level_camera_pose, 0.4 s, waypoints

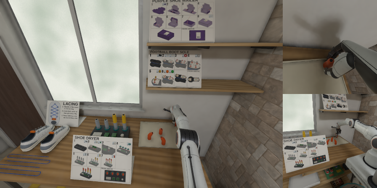R 375 810 868, -1 100 0, 63 0 78, 38, tips 21 36 177, 33 96 178, 9 96 178, -14 57 94, -30 56 84. Base. Camera 853, 0 46 89, 100 0 0
R594702467499600500563500578038t500500500i500500500m500500500r500500500l500500500 B500500500

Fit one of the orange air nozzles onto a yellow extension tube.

R594702467499600500562500578025t500505500i500492500m500493500r500500499
